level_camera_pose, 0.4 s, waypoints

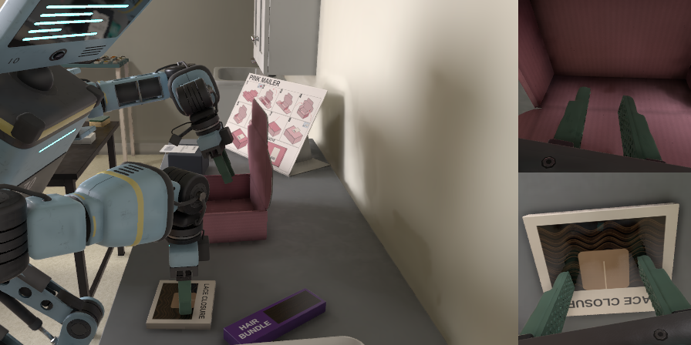R -126 513 721, -1 100 0, -17 0 99, 64. L -68 412 1076, 38 93 -2, 7 -1 100, 30. Base. Camera 538, 1 35 94, 100 -2 0
R469628430499600500483500599064 L483603519538593498507499600030 B500500500

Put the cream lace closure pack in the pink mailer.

R475629446499600500484500599064
